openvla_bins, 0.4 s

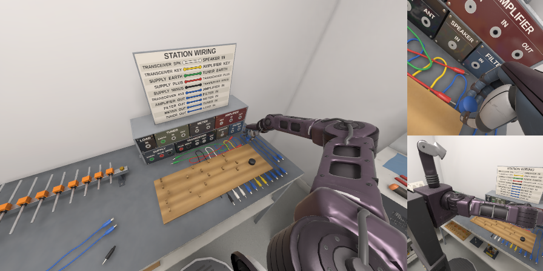R 249 14 755, 0 74 68, -41 -62 67, 17, tips 13 24 104, 20 55 106, 5 53 106, -8 34 50, -18 33 46. Base. Head -28 42. Camera 1455, 0 -74 -67

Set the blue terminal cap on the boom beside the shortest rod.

94 118 92 127 155 153 7 128 129 127 128 127 127 128 128 128 128 129 126 128 129 127 128 128 128 128 128
